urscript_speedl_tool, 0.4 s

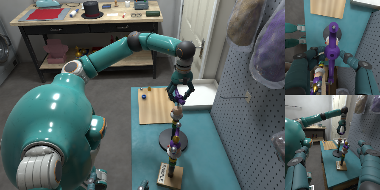R -71 523 254, 26 7 96, 96 -13 -25, 126, tips 0 -75 146, 12 74 147, -12 74 147. L 160 607 686, 0 100 -1, 99 0 15, 34, tips 0 26 145, 12 -26 147, -12 -24 146. Base. Camera 934, -1 65 76, 100 1 0

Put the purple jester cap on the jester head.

speedl(in_tool([0.000, 0.000, 0.000, 0.00, 0.00, 0.00]), a=5) # right
rq_move(0) # right
set_thumb([0.000, 0.000, 0.000]) # right
set_index([0.000, 0.000, 0.000]) # right
set_middle([0.000, 0.000, 0.000]) # right
speedl(in_tool([0.001, 0.000, 0.011, 0.00, 0.00, 0.00]), a=5) # left
rq_move(216) # left
set_thumb([0.000, 0.000, 0.000]) # left
set_index([0.000, 0.000, 0.000]) # left
set_middle([0.000, 0.000, 0.000]) # left
set_base([0.000, 0.000, 0.000])
